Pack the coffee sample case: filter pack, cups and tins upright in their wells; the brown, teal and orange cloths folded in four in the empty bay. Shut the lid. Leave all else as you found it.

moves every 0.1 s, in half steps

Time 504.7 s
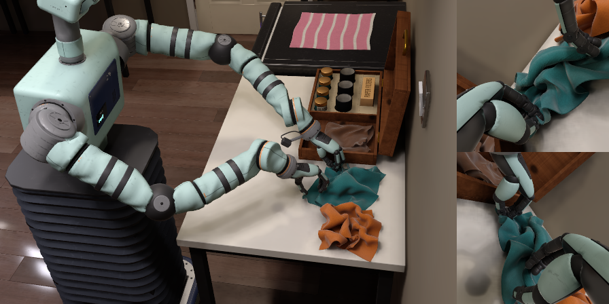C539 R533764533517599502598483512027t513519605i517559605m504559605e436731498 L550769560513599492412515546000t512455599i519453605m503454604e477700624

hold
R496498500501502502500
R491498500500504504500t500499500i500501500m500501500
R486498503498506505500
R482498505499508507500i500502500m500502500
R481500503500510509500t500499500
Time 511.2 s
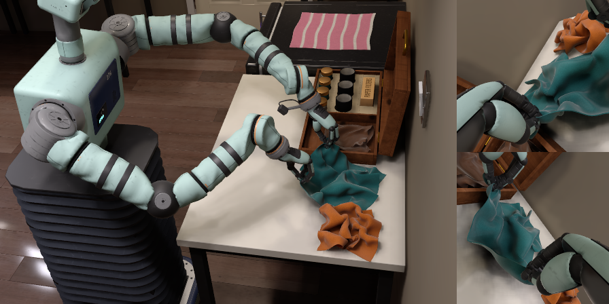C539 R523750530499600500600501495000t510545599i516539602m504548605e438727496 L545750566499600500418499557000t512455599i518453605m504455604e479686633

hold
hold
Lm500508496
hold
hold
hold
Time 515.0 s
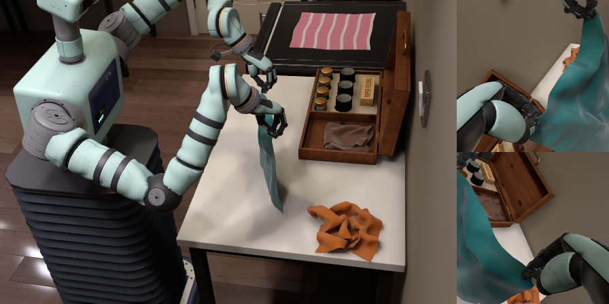C539 R506703520500600500596500527000t510545599i516539602m504548605e442711484 L504703571500600500407500537000t511455599i517453605m502455604e466647651

R483488484501484502500 L450488472500486500500
R483488484501484502500 L448490473500486500500
R483488484500482500500e496502493 L448490473500488500500
R481488485500482500500 L450488472500488500500
R481488485500484500500 L449490475501486502500
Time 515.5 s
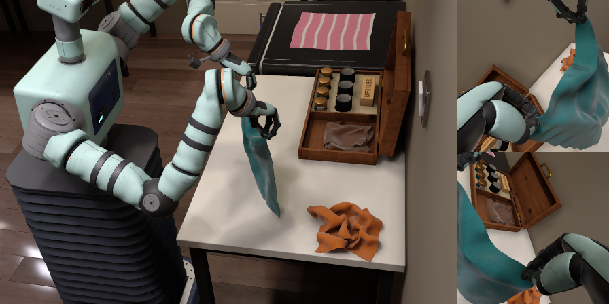C539 R502700515500600500590500544000t510546599i516539602m504548605e440711480 L489701562500600500403500523000t511455599i517453605m502455604e464639641

R482490482500484500500 L449490475501486502500
R482490482500482500500 L450488472500486500500
R483488484500482500500 L450488472500486500500
R483490484498484501500 L449490475500486500500
R481490485498484501500 L449490475500486500500
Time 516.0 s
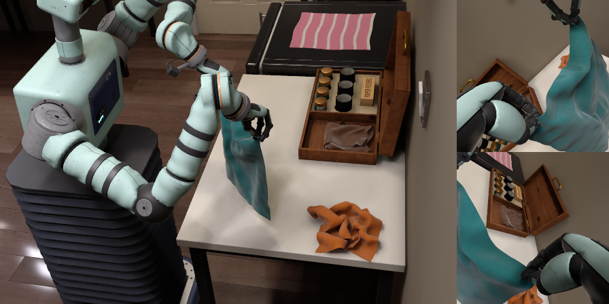C539 R497698511500600500581500558000t510546599i516539602m504548605e438709475 L476699555500600500400500510000t511455599i517453605m502455604e459629628

R482488487500484500500 L451488475500488500500
R485490488500484500500 L455490478500488500500
R488492490501488502500e499500498 L465492484500490500500
R493494495501492502500 L477494489500494500500
R496496500 L489496497
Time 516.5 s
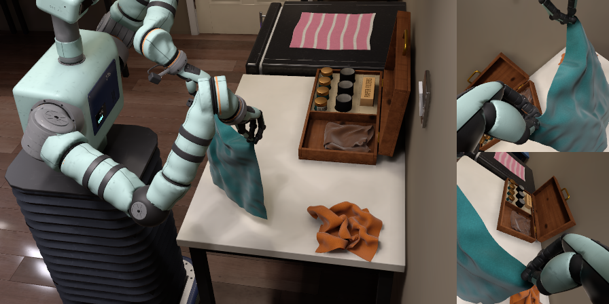C539 R494697507499600500573500568000t510546599i516539602m504548605e437708472 L465697549500600500400500500000t511455599i517453605m502455604e452623617

L496496502
hold
hold
hold
hold
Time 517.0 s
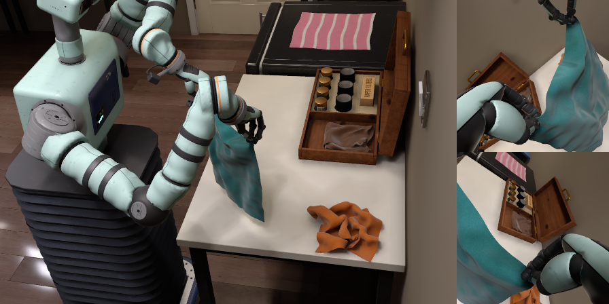C539 R494697507499600500573500568000t510546599i516539602m504548605e436708472 L465697549500600500400500500000t511455599i517453605m502455604e452623617

L499498503
L500498504
R499496503
hold
hold
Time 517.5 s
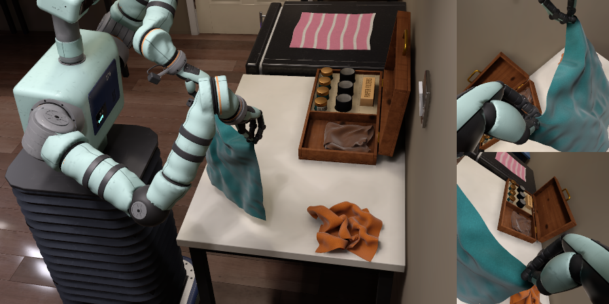C539 R494697507499600500573500568000t510546599i516539602m504548605e436708472 L465697549500600500400500500000t511455599i517453605m502455604e452623617

hold
hold
hold
hold
hold
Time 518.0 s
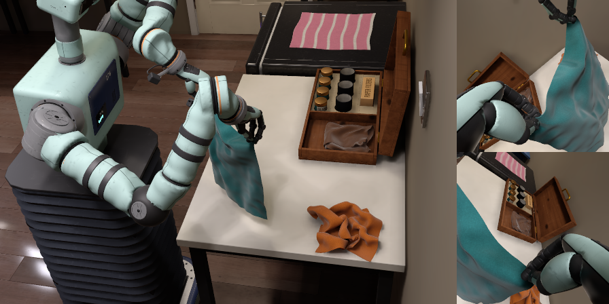C539 R494697507499600500573500568000t510546599i516539602m504548605e436708472 L465697549500600500400500500000t511455599i517453605m502455604e452623617

hold
hold
hold
hold
hold
